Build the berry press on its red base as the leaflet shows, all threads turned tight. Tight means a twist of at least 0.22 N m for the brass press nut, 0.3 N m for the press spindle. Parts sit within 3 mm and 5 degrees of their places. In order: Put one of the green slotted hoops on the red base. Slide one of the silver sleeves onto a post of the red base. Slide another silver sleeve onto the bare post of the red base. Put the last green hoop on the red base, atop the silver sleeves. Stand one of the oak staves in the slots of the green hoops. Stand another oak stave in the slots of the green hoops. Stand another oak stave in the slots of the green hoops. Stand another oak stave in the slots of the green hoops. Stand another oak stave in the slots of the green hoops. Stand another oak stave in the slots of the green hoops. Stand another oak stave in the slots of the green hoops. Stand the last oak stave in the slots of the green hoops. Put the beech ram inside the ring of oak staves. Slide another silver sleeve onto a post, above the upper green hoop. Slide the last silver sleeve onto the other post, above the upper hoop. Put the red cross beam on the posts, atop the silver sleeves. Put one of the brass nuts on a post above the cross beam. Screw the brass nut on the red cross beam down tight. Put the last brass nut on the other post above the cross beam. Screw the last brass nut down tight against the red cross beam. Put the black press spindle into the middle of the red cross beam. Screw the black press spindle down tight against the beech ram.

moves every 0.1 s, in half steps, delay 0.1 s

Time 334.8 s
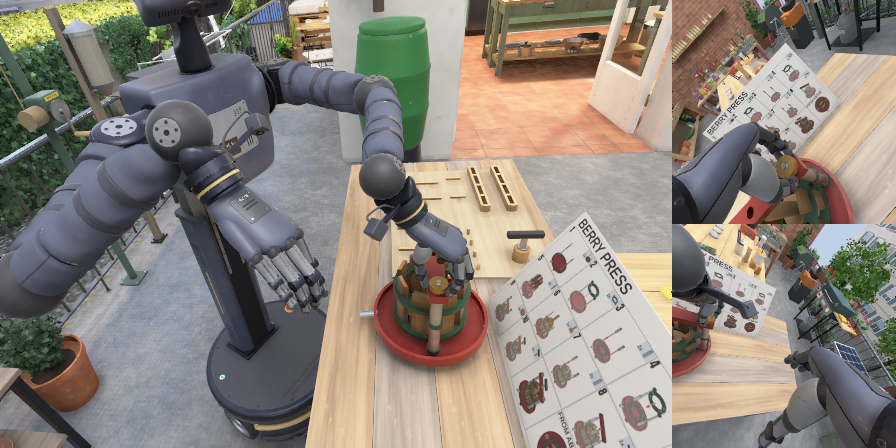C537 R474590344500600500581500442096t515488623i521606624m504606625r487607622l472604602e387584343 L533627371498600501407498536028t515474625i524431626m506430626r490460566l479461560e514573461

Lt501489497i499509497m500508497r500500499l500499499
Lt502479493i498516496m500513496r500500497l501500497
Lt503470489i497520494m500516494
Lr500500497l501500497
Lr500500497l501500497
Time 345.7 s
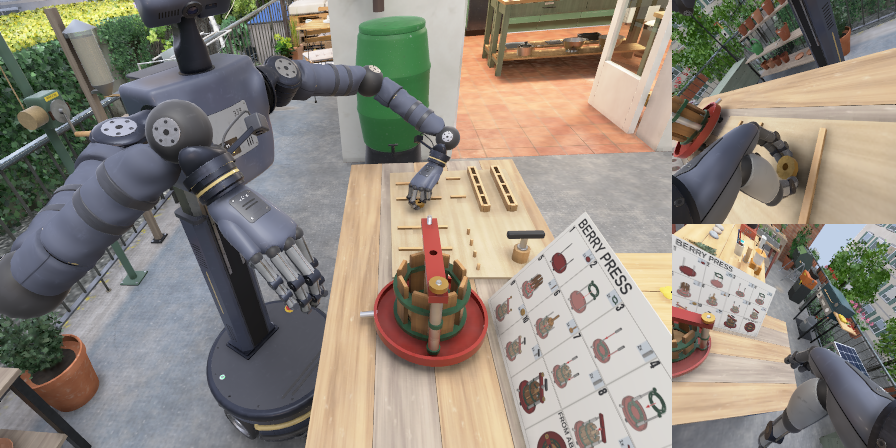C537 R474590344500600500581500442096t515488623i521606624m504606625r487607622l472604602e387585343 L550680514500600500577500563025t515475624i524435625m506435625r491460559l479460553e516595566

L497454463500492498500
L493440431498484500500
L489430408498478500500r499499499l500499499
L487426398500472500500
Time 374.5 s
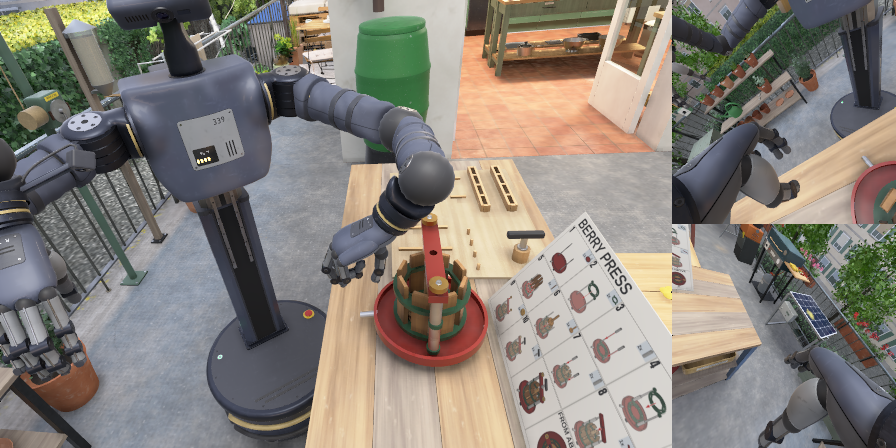C537 R407590329500600500548500412096t515488623i521606624m504606625r487607622l472604602e329585365 L498617369501600501600499493039t515481625i524427625m506426625r490460566l479461560e526584439

L509496506500498500500
L520494514500496500500t500496500i500503500m500503500
L543496531500490500500t500491498i499504499m500503499r500500499l500500499
L566500549500482500500t500497500i500502500m500503500r499500500l501500500
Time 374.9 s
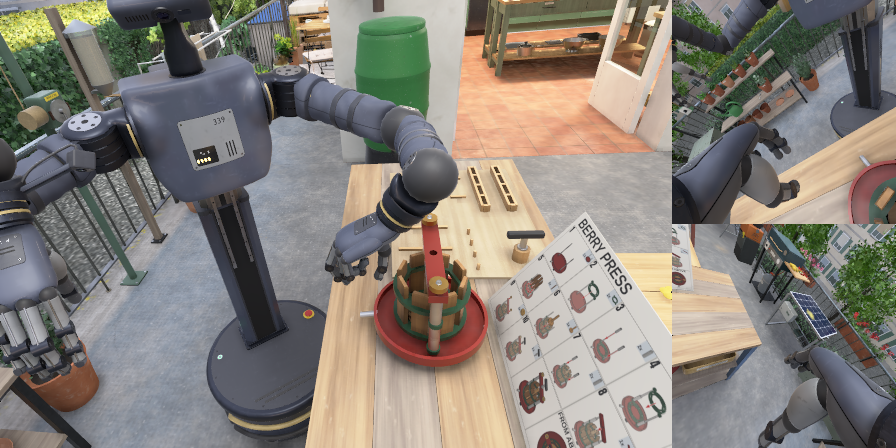C537 R407590328500600500548500412096t515488623i521606624m504606625r487607622l472604602e329585365 L501616371501600501600499495036t515479625i524428625m506428625r490460566l479461560e529584443

L588504564500474500500t501491498i499505499m500504499r500500499l500500499
L599504570500468500500t500502501i500499501m500499501r500500501l500500501e553504596
L602508573500462500500i500499500m500500501e548502599
L600512572500460500500m500499501e539504603
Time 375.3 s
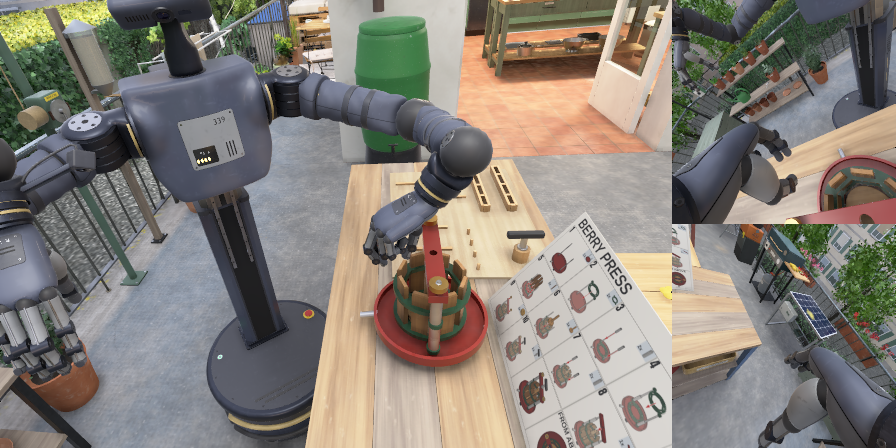C537 R408590329500600500548500412096t515488623i521606624m504606625r487607622l472604602e329585365 L521617384501600501599499516028t515473624i523431625m506430625r490460566l478461559e540585462

L599518570500456500500e529508601
L599524570500454502500e521506600
L597530570500452500500e516500599
L595536567500450500500
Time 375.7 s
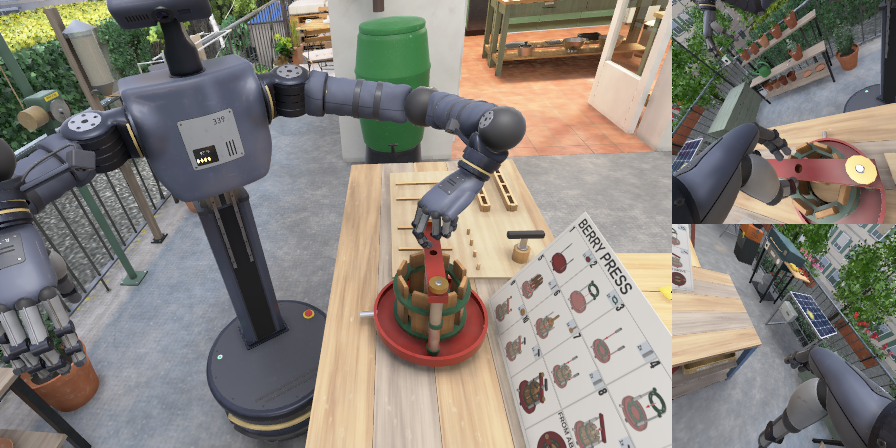C537 R408590329500600500548500412096t515488623i521606624m504606625r487607622l472604602e329584365 L542621399500600501588500548032t515476625i524429625m506430626r490460566l478461560e545586484

L593540567500450500500
L593542565498450500500
L593542567498452498500
L595544567500452500500
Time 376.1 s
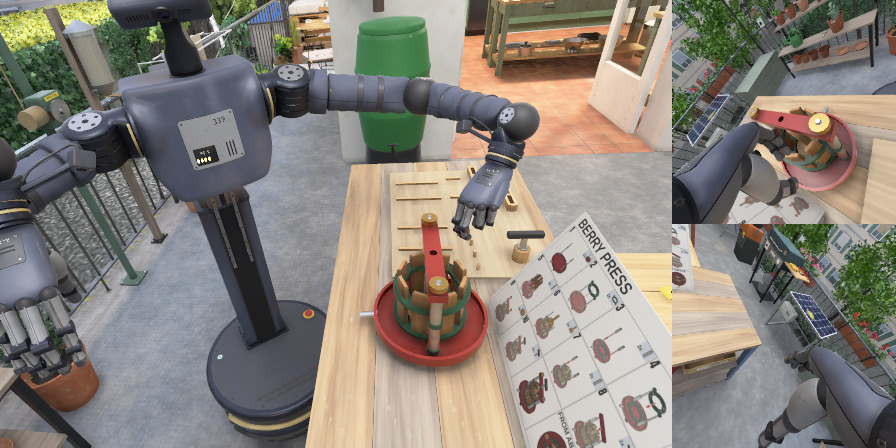C537 R408590329500600500548500412096t515488623i521606624m504606625r487607622l472604602e329585365 L563630414500600500564500577032t515476625i524429625m506430626r490460566l478461560e545587501

L595544567500454500500
L595546567500456500500
L593548567500458498500
L591548564500462498500e500498512
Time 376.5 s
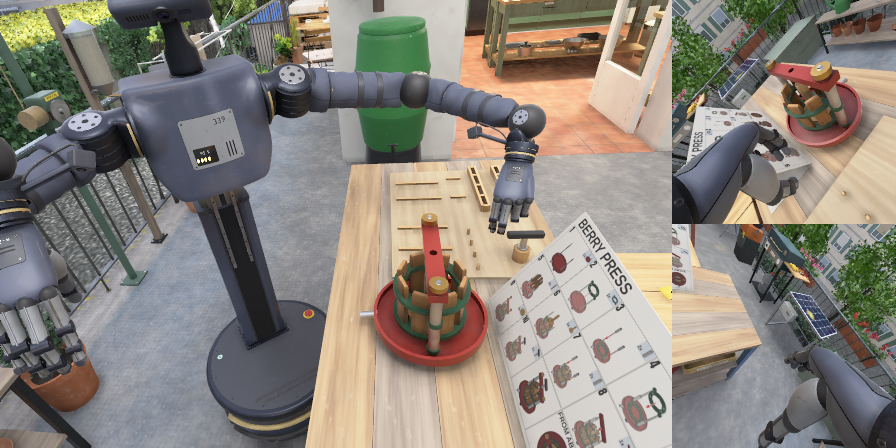C537 R408590329500600500548500412096t515488623i521606624m504606625r487607622l472604602e329585365 L583640429499600500534500594032t515476625i524429625m506430626r490460566l478461560e544587510

L586544561500470500500
L577538554500476498500
L557538542500482498500
L541534530500488498500
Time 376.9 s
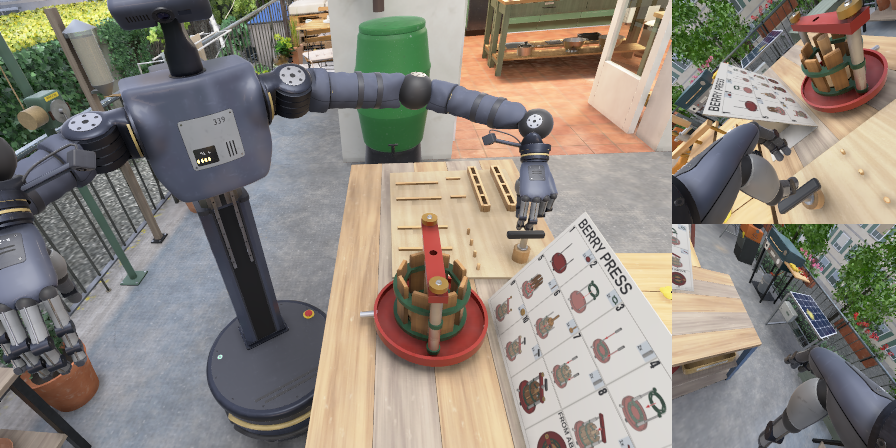C537 R408590329500600500548500412096t515488623i521606624m504606625r487607622l472604602e329585365 L601649441500600500513500599032t515476625i524429625m506430626r490460566l478461560e544589508

L523528517
L507520505
L500510500500500500500
hold
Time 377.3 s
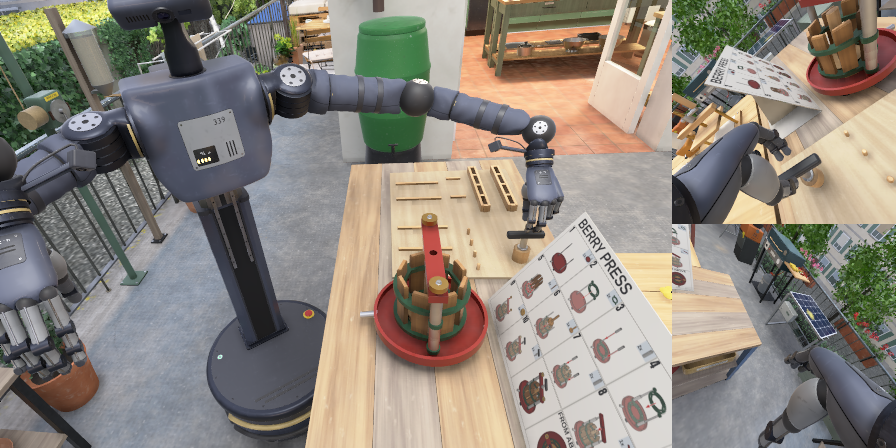C537 R408590329500600500548500412096t515488623i521606624m504606625r487607622l472604602e329585365 L605655444500600500510500600032t515476625i524429625m506430626r490460566l478461560e544591505

L500500500
hold
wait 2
L500508498
L500518498
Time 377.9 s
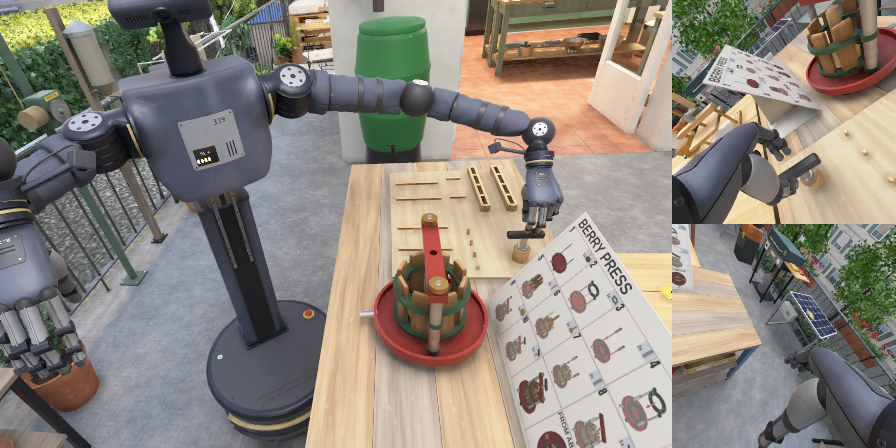C537 R408590329500600500548500412096t515488623i521606624m504606625r487607622l472604602e329585365 L606656444500600500509500600032t515476625i524429625m506430626r490460566l478461560e544592505

L498530498
L500536500
L500530500
L500516500
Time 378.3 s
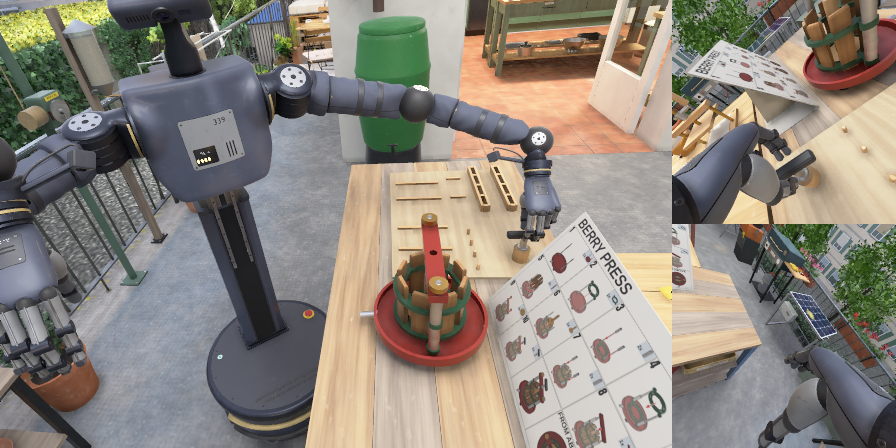C537 R408590329500600500548500412096t515488623i521606624m504606625r487607622l472604602e329585365 L606662444500600500509500600032t515476625i524429625m506430626r490460566l478461560e544595502

L498508500
hold
hold
Lt500495500i500503501m500505500
Lt500494500i500504501m500506500
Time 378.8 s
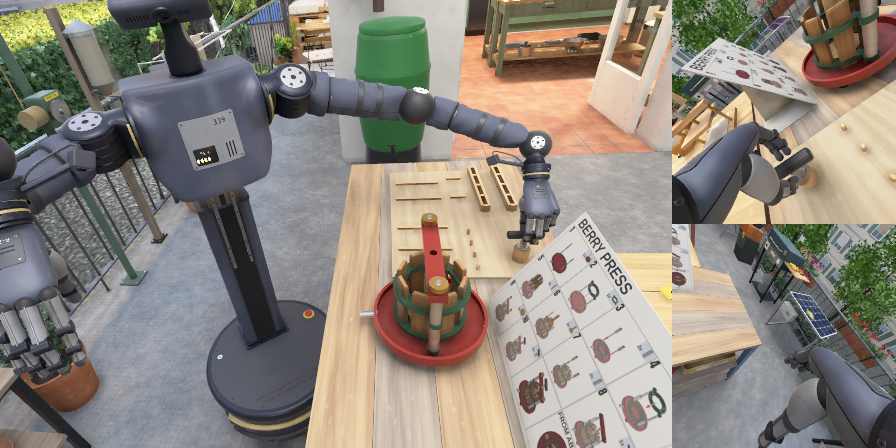C537 R408590329500600500548500412096t515488623i521606624m504606625r487607622l472604602e329585365 L605663444500600500510500600032t515476625i524429625m506430626r490460566l478461560e543596502

Lt500494500i500505500m500506500
Lt500495500i500507500m500506500
Lt500496500i500507500m500506500
Lt500495500i500506500m500506500
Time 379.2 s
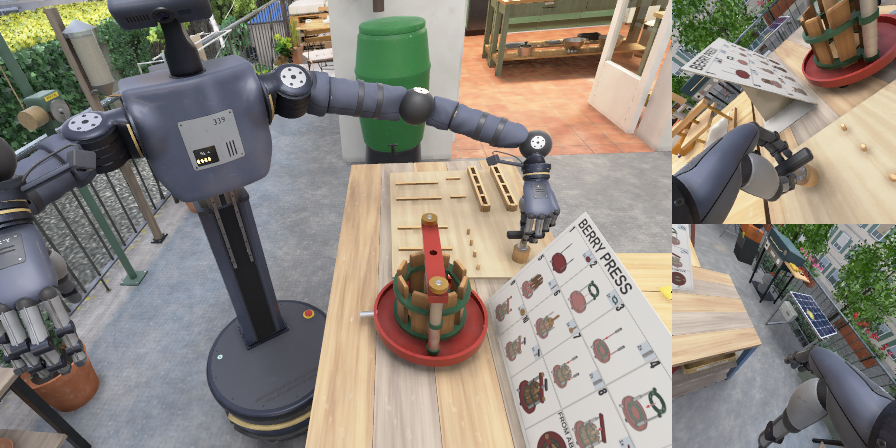C537 R408590329500600500548500412096t515488623i521606624m504606625r487607622l472604602e329585365 L605663444500600500509500600018t515470625i524436626m506438626r490460566l478461560e543595502

Lt500500499i500507499m500501499
Lt500496499i500503499m500503499
Lt501488496i499505498m500505497r500500498l501500498
Lt502481494i498506497m500508496r500500497l501500497
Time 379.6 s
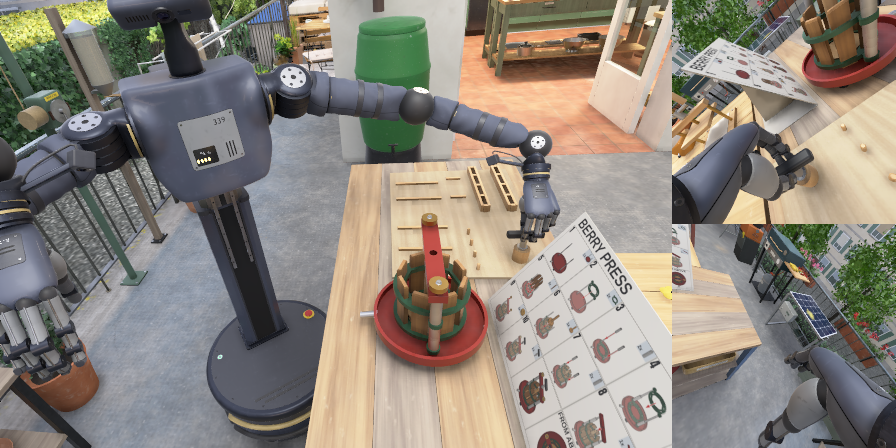C537 R408590329500600500548500412096t515488623i521606624m504606625r487607622l472604602e329585365 L605663444500600500509500600015t515470625i524440626m506440626r490460566l478461560e543595502

Lt502480494i498508497m500509496
L500498500r500500497l501500497
Lt501482494i499509497r500500497
Ll501500498
